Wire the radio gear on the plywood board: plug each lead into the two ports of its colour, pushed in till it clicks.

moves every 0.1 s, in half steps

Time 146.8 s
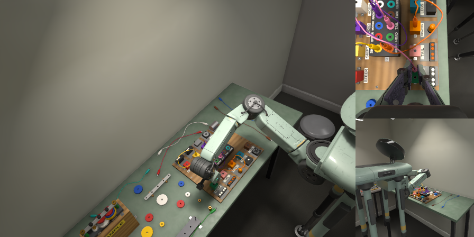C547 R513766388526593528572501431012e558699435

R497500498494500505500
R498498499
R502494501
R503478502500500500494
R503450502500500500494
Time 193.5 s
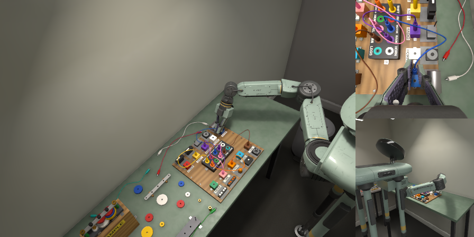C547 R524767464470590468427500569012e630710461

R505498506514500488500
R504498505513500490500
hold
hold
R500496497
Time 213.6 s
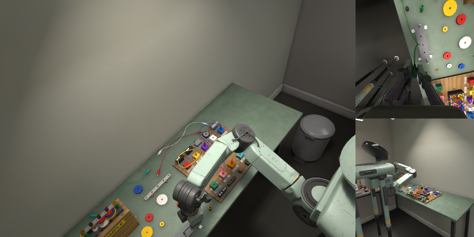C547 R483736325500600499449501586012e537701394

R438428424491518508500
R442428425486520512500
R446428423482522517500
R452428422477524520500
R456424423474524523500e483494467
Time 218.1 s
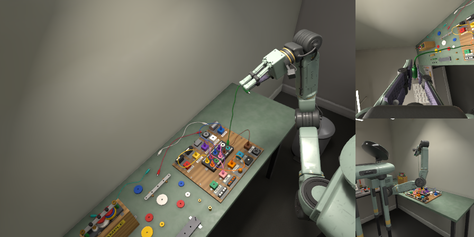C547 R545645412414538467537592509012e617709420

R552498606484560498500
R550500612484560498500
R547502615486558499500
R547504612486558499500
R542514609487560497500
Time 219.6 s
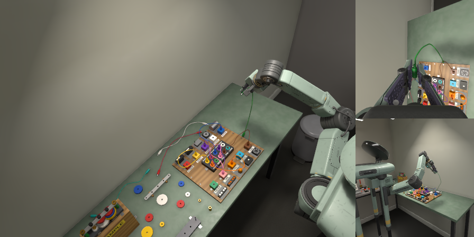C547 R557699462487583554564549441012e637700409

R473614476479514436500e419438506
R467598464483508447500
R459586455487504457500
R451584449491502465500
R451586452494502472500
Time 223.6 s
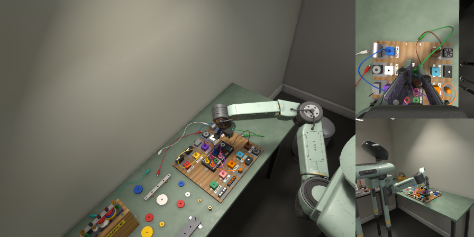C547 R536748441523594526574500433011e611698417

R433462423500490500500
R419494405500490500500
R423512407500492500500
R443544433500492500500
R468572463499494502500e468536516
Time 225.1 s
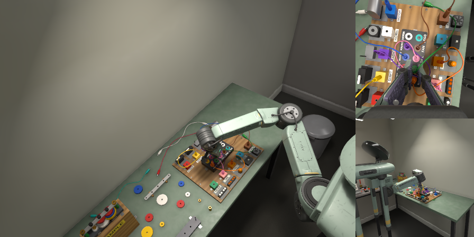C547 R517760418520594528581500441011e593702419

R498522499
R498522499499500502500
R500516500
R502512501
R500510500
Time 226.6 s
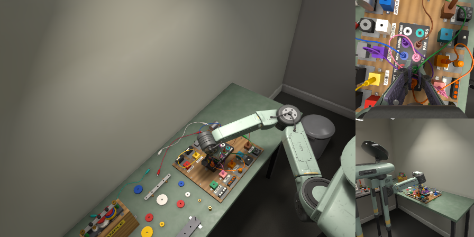C547 R516767418519594527581500441011e593705421

R500504500498500499510
R500502500498500499506
hold
hold
R500494500
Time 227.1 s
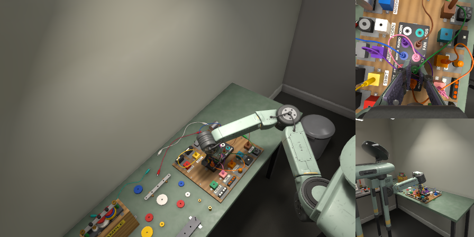C547 R516767418520594527581499441018e593705421

R500464500500504500500
R500426500499510502506
R500392500496530505500
R506378505495552506500
R531388522494568508500
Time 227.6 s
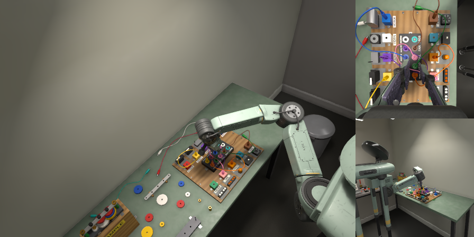C547 R517747418522595520567500426023e593696417

R560410544493576509500
R587446565493584512500
R601478576495588514500
R609498582499590514500
R609502582502588514500
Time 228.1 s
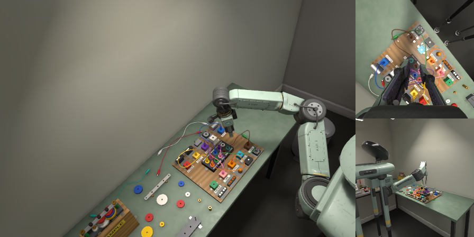C547 R538735434518598500501500400023e613692414

R610506583503590515500
R604514578505586514500
R589548569507584511500
R565582550508576509500
R536606528509566507500
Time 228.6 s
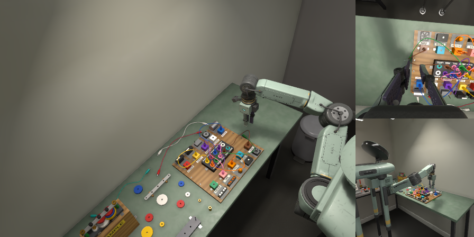C547 R562744452504600496431500427023e636696408

R516610512508556506500
R502592501505534504500
R497568500503516502500
R498536499
R500514500
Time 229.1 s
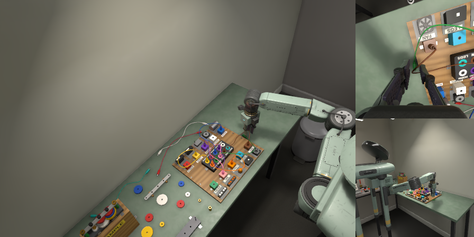C547 R564765454500600500414500450023e642704408

R500500500
hold
R500494500
R500468500
R500438500500498500500
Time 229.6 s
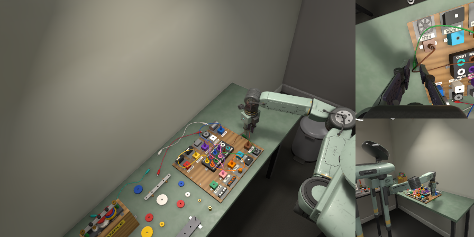C547 R564761454500600500414500449023e642703407

R500408500500488500500
R500394500498478499500
R504400508500470497500e484484501
R507428513501466498500
R507504513500464500500
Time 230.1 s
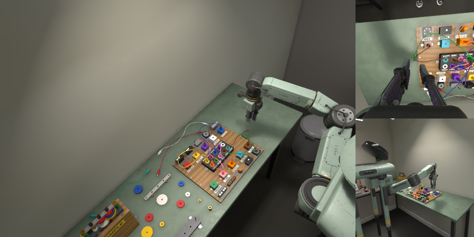C547 R565739455500600500427500431023e639697406

R505576509500466500500
R504610505498470499500
R502602501500476500500
R498580499500486500500
R501558498
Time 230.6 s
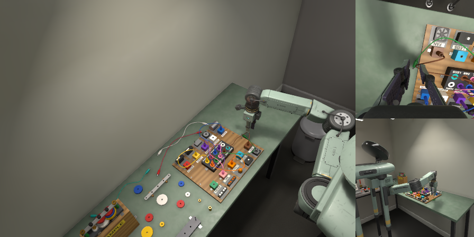C547 R565762456501600500443500418023e642708409

R500532500
hold
hold
hold
hold
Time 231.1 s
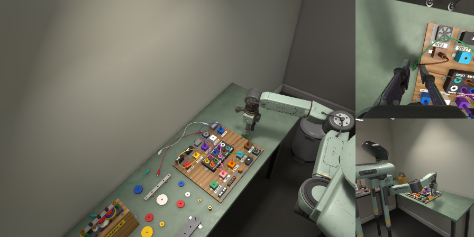C547 R565764456500600500443500418024e642710410

hold
R492500478
R485500458
R482500451
R485500461
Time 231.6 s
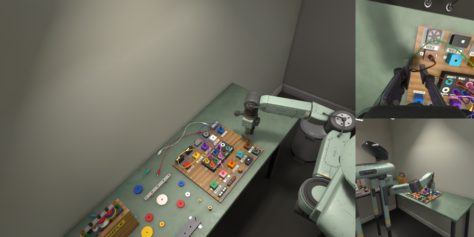C547 R563764448501600500443500418023e643709409

R491500475
R496500489
hold
hold
R500510526500522500495
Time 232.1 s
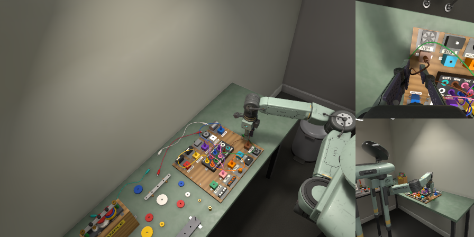C547 R562764446500600500442500419023e643709408

R502522547500542500500
R503540555500554500500
R501550544500550500500
R500548526502532501500
R501538508
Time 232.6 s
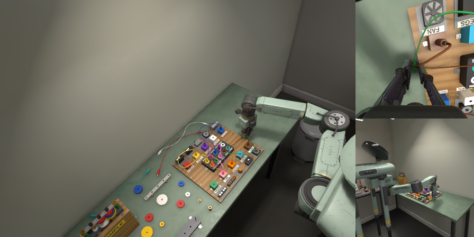C547 R562775457500600500416500446019e640712411

R502522501
R504508501
R509506505
R514506508
R517506511
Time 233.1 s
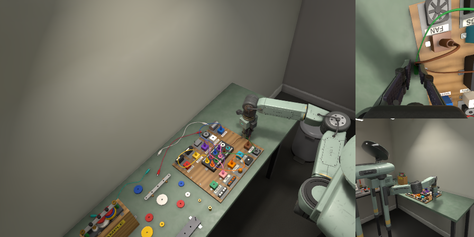C547 R563776458499600500416500445019e641713411

R517506511
R511506506
R503508502
R500514500
R500516500498500499491
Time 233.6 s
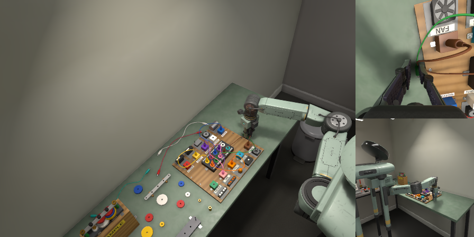C547 R565777459499600500416500445019e642714411

R502516501
hold
hold
hold
hold
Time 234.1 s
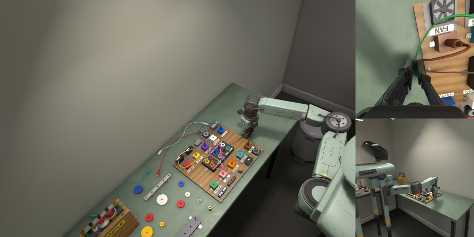C547 R565777459499600500416499445010e642714411

hold
hold
R502504501
R499488502500500497508
R499472502
R500458497501500498514
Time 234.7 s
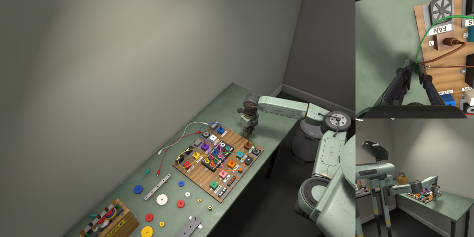C547 R565774459500600499416500445019e641713411

R506452489
R511454483
R510466487
R503480492
R500492500
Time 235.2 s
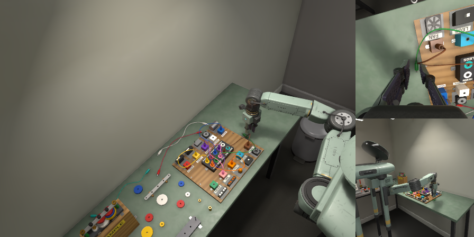C547 R566765456500600500416500445024e643707408

hold
hold
hold
R489510511500496500494
R479518524500492500500
R474522528500490500500
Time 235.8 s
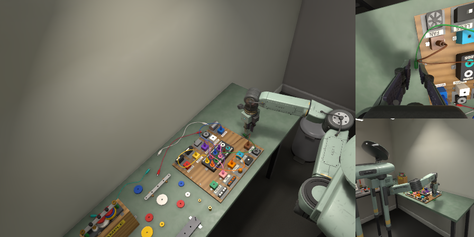C547 R564766459500600500418500443018e640708410

R479518524502492501500
R486516515
R495520506
R499526502500500500500
R501530498
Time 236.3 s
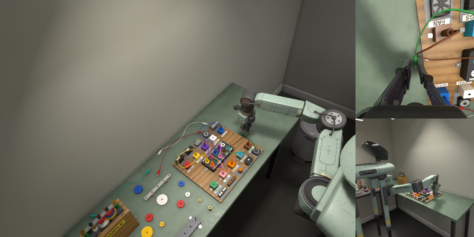C547 R561772462500600500420500440018e637712413

R501532498
R500532500
R500526500
R498520499
hold
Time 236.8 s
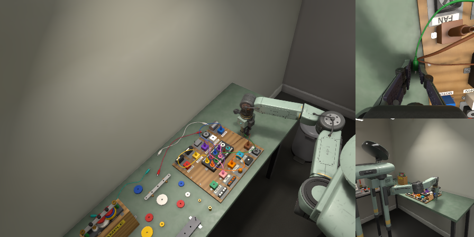C547 R561779462500600500420500440018e638715413

hold
hold
R500500500500500500491
hold
hold
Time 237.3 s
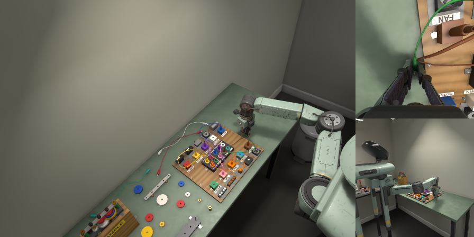C547 R561779462500600500420500440012e638715414

hold
R500500503
R502500507
R501500511
R501500516
R501500516
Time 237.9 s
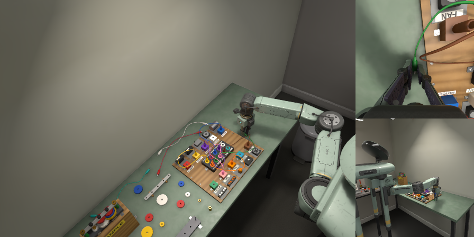C547 R561779464500600500420500440012e637715414

R502500514
R503500510500500500506
hold
hold
hold
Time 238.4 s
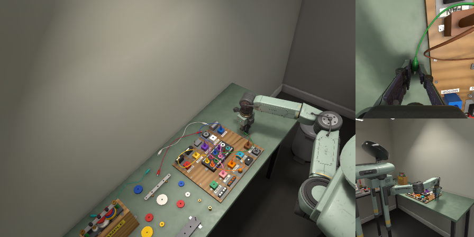C547 R562779466500600500420500440018e636716415

R502500497
R505500494
R509500489
R512500484
R509500485
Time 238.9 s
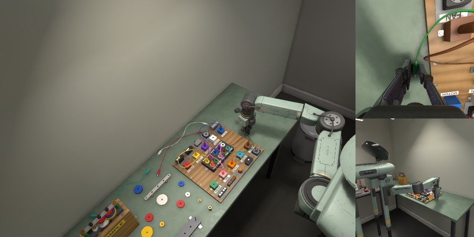C547 R563779464500600500420500440018e638715413

R507500491
R504500495
hold
hold
R500500500500500500491
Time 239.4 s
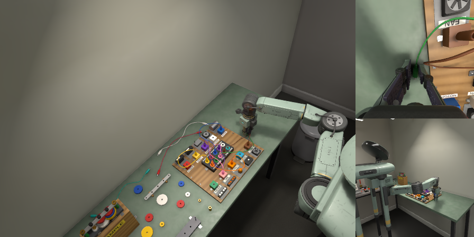C547 R564779463500600500420500440018e640715412

hold
hold
hold
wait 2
R505468494500498500500
R513434483498492499500
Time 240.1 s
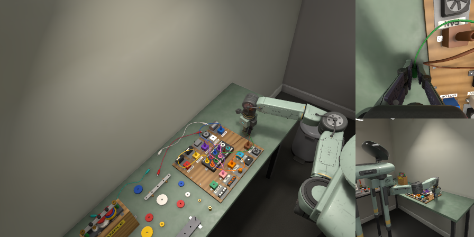C547 R564777462500600500420500440012e640714412

R531412460495468496500e524466476
R544408440493444492500
R538400431491428488500
R524390427491418485500
R502392428492414484500
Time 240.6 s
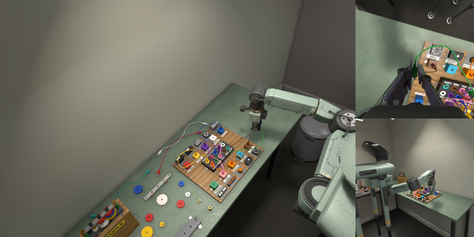C547 R572752448508600497457501410012e645703405

R485402428495412484500
R459424425496410482500
R433448423499408482500
R415476429502410481500
R406490432505410484500
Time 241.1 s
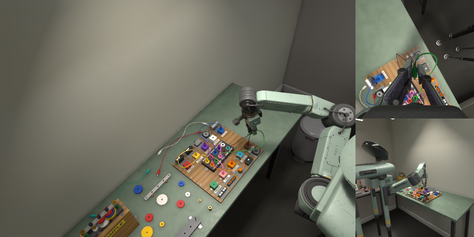C547 R561735429522597509535501406012e634694407

R403498435507412485500
R404500438510412487500
R403500440512412491500
R399500437513410493500
R401500436515412494500
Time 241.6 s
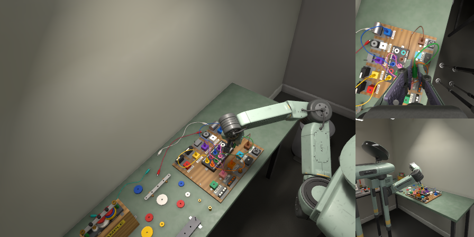C547 R536735413516593534591500459012e613692413

R396500432515410497500
R395500434514412501500
R391508431515412504500
R399536434515414507500
R413566445514418508500
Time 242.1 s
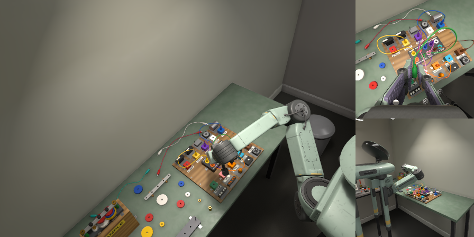C547 R509738395482586547593500536012e595694416

R448590470509428507500
R475600486507440508500
R495590496504464505500
R501568498502484504500
R500538500
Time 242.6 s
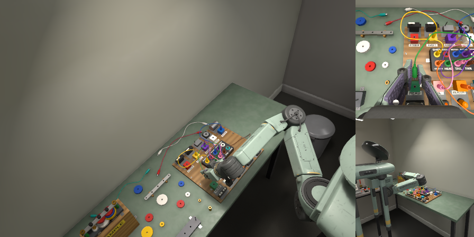C547 R502759391459582540570499572012e598708422

R502514501
hold
hold
R500500500
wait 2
R500500503
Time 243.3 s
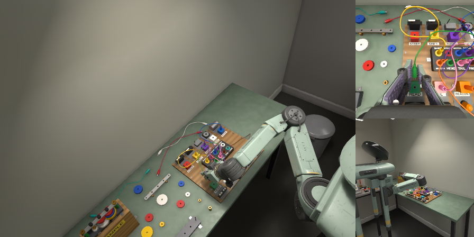C547 R502761391459582540570500572012e598709422

hold
hold
hold
R500520500498498499500
R498540499497498498500
R498546499497500498500e491530508
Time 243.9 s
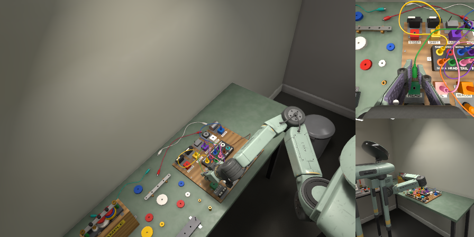C547 R502765391459583539569500572012e598711422

R500538497497500498500e492524507
R505520494
R509504492
R509492492498500496500
R509488492495500494500
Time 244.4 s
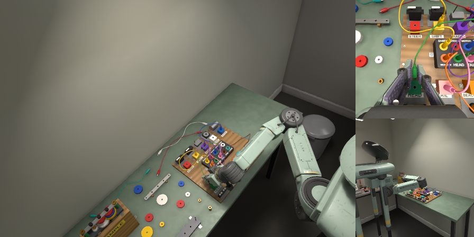C547 R503769390461584538569500572012e598714423

R510488490492500491500
R510490490490500490500
R509494492487500487500
R506496495485500486500
R504498495487500487500
